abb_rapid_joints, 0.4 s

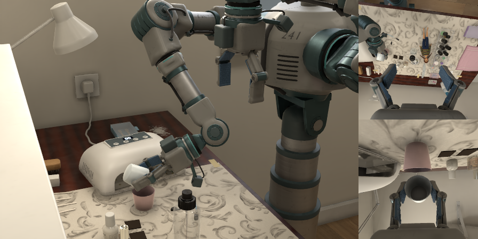R joints 108 -9 -135 112 -135 92 -29, 487 -6 83, 85 -23 -48, 26 97 0, 53. L joints 143 56 -109 117 -58 98 -121, 377 253 362, 0 0 -100, 0 100 0, 96. Torso joints 295. Camera 820 926 635, -40 -84 -38, -90 43 0
T_ROB_R: MoveAbsJ [108.4,-9.2,-135.3,112.2,-135.2,92.3,-28.9], vmax, fine, tool0;
T_ROB_R: g_MoveTo 52.8;
T_ROB_L: MoveAbsJ [142.8,56.5,-109.1,117.3,-57.6,97.9,-121.3], vmax, fine, tool0;
T_ROB_L: g_MoveTo 96.0;
Set_torso [295.0];

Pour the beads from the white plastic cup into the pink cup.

T_ROB_R: MoveAbsJ [109.5,-7.3,-133.7,112.8,-133.4,89.4,-31.3], vmax, fine, tool0;
T_ROB_R: g_MoveTo 50.0;
T_ROB_L: MoveAbsJ [142.8,56.4,-109.1,117.3,-57.6,97.9,-121.2], vmax, fine, tool0;
